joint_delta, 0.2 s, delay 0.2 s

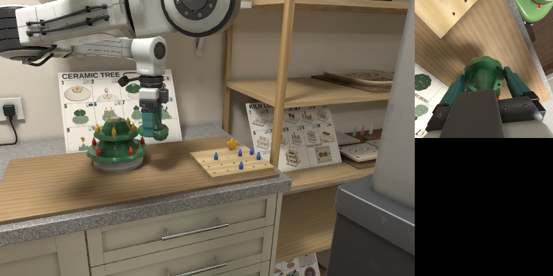R joints -48 81 101 112 -78 -84 61, 710 -62 150, 0 0 -100, -80 60 0, 89. Torso joints 594. Base. Camera -157 291 450, 80 -50 -34, -52 -85 2

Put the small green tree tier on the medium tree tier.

R482538444371433478567490 B500500500
